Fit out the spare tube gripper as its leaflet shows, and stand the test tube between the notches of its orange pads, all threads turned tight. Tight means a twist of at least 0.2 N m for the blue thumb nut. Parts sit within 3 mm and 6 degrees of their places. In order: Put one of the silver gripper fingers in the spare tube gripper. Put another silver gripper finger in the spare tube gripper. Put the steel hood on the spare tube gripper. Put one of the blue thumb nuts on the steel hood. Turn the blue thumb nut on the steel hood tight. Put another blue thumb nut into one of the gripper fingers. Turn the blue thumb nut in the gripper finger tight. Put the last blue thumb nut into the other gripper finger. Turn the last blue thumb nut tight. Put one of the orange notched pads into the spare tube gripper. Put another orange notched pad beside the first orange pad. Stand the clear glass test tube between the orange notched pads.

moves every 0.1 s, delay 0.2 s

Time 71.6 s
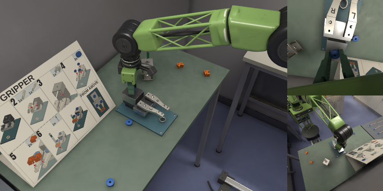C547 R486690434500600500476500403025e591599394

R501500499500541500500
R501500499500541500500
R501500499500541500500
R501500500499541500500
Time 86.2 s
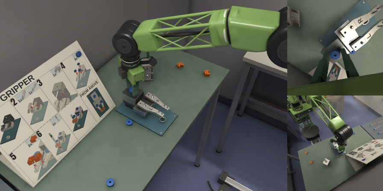C547 R486691434500600500555500416035e591600394

R500500500500459500500
R500499500500459500500
R500500500500459500500
R500501500500464500500
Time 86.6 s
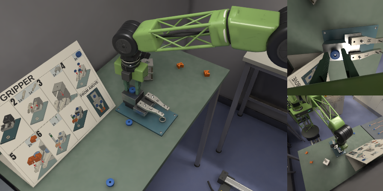C547 R486690434500600500593500462035e591600394

R500500500500479500500
hold
hold
R500500500500500500465
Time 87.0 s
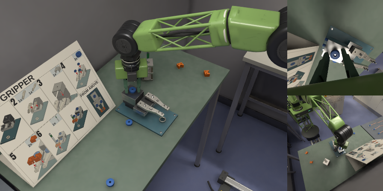C547 R486690434500600500600500508035e591600394

hold
hold
hold
hold
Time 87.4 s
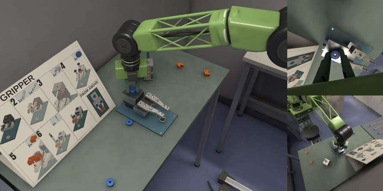C547 R486690434500600500599500511025e591600394

hold
R500500500500509500500
R500500500500518500500
R500501500500528500500
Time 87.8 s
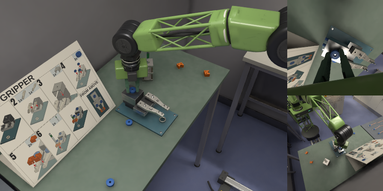C547 R486690434500600500599500511024e591600394

R500501500500536500500
R500501500500540500500
R500500500500541500500
R500500500500541500500
